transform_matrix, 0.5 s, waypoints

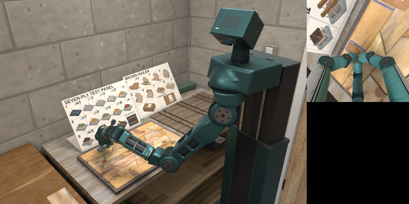R 411 -514 54, 6 -51 -86, -22 83 -51, 3, tips 0 -11 152, 8 5 152, -8 5 152. Base. Camera 712 632 867, -42 -79 -44, -87 49 -3
matrix: -0.975 -0.216 0.058 0.411 -0.215 0.834 -0.509 -0.514 0.061 -0.508 -0.859 0.054; gripper: 0.003; thumb: 0.000 -0.011 0.152; index: 0.008 0.005 0.152; middle: -0.008 0.005 0.152
base: 0.000 0.000 0.000

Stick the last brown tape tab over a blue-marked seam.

matrix: -0.968 -0.248 -0.045 0.411 -0.242 0.965 -0.100 -0.517 0.068 -0.086 -0.994 0.043; gripper: 0.002; thumb: 0.000 -0.010 0.151; index: 0.008 0.005 0.151; middle: -0.007 0.004 0.151
